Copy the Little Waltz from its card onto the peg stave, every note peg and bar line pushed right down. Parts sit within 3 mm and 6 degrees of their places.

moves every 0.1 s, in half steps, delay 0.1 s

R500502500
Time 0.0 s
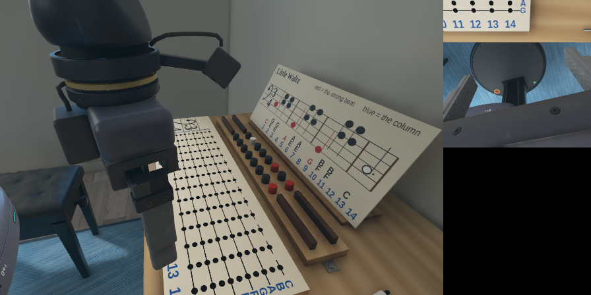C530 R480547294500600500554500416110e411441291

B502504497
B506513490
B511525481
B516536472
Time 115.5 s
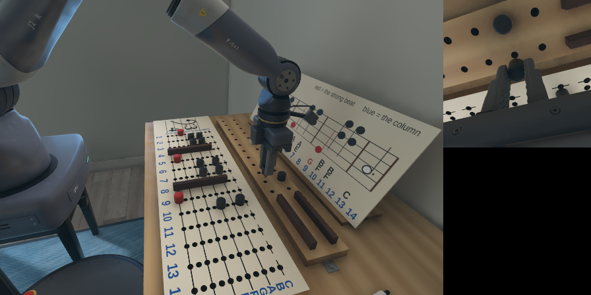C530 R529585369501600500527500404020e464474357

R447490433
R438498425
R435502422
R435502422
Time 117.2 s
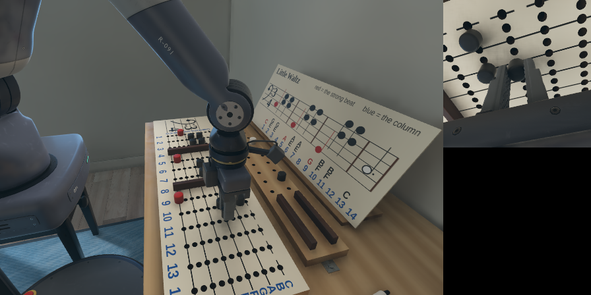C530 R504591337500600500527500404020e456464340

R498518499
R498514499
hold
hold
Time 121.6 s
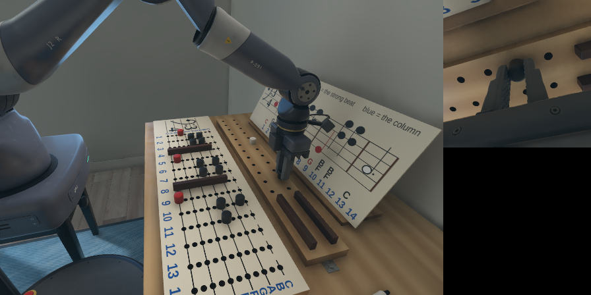C530 R541591373500600500527500404020e473487359

R488456487
R474464469
R458478451
R446490434
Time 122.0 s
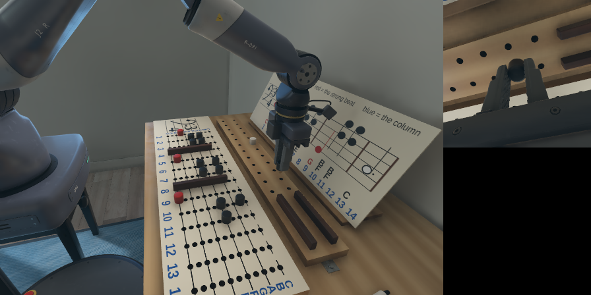C530 R537583368500600500527500404020e468479357

R436498424
R435502420
R438502422
R443506432
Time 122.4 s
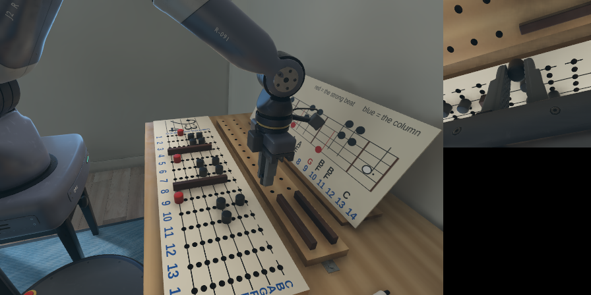C530 R524582352500600501527500404020e461469349

R452514443
R469530463
R480540477
R491528489
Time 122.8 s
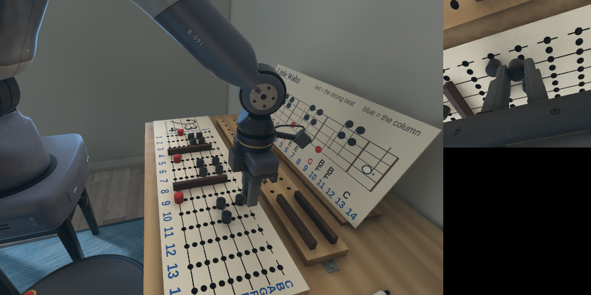C530 R515586341500600500527500404020e458466343

R497510497
hold
hold
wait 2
R498510499
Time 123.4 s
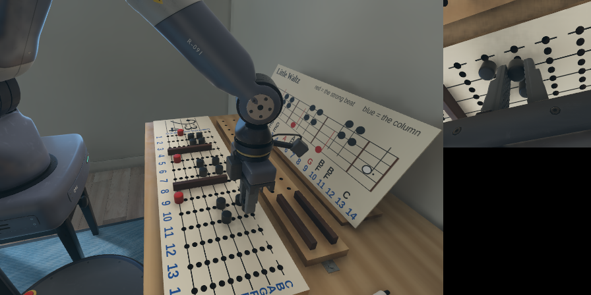C530 R515589340500600500527500404020e460467342

R498520499
R500524500
R500520500
R498518499
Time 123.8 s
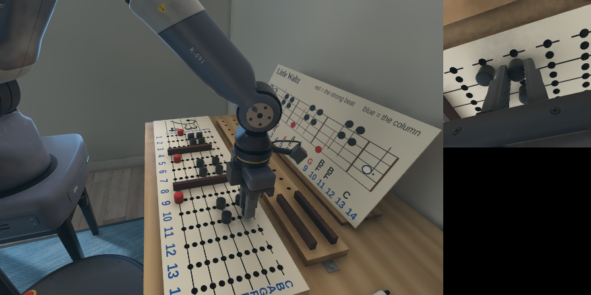C530 R515592340500600500527500404020e461469342

R498514499
hold
hold
R497506500500500500510
hold
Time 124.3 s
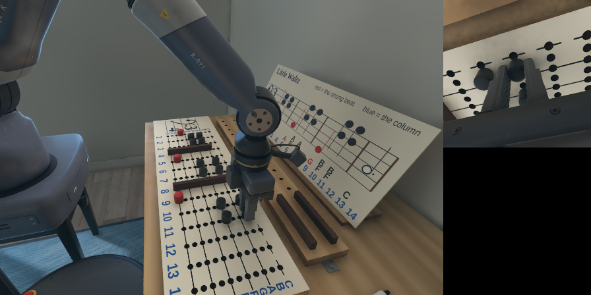C530 R515594340500600500527500404020e463470342

hold
hold
R500500500
hold
hold
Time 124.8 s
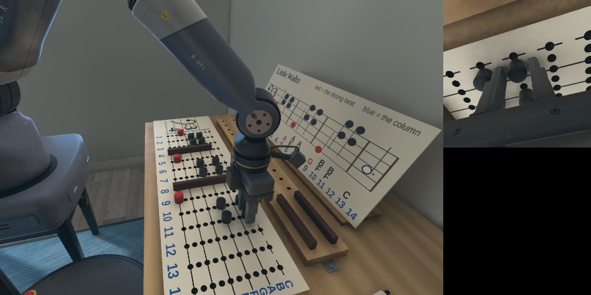C530 R515595340500600500527500404030e463471342

hold
R498484499
R498468499498502499500
R503464500498508499500
R510468501500516500500
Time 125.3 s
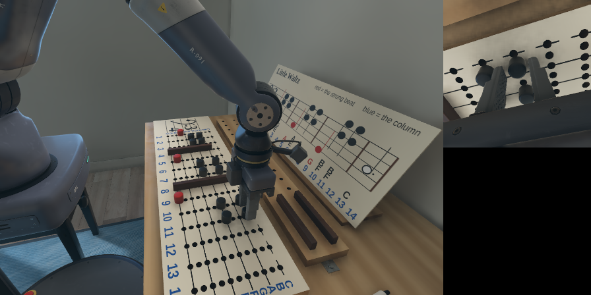C530 R515591340500600500527500404030e461469342

R520478499500526500500
R524486497500534500500
R528494498500538500500
R528500498501538498500
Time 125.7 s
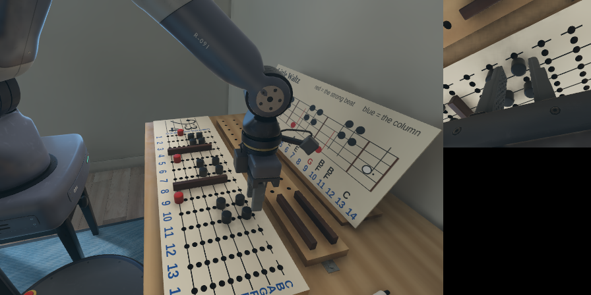C530 R519585340500600500508500400030e460467342

R530502499500536500500
R530500499500536500500
R530502499500538500500
R528502498500538500500
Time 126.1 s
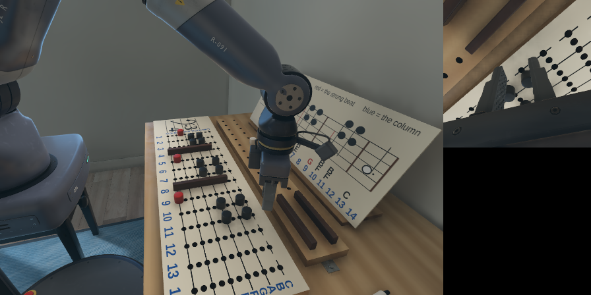C530 R525585340500600500480500402030e463471342

R528502498500536500500
R531502498500536497500
R528502498498536499500
R528500498500538500500
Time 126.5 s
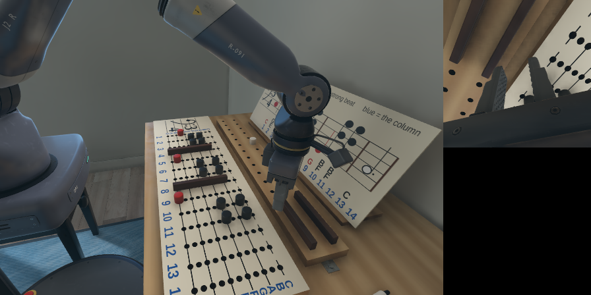C530 R532585340500600500453500412030e466475342

R530500499500538500500
R531502498500538500500
R530502499498536499500
R528502498500536497500
